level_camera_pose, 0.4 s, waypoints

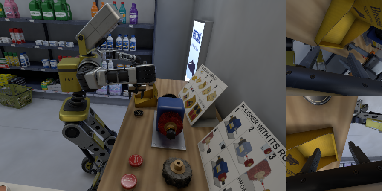R -29 526 1039, -6 94 33, -98 0 -19, 71. L -23 495 1161, 9 77 -63, 36 -62 -70, 71. Base. Camera 600, 2 44 90, 100 -4 0
R493631510494594533402500481071 L494624540509577437536438430071 B500500500

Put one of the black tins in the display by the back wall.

R495629496508600496411505455071 L504626561521592468554461425071
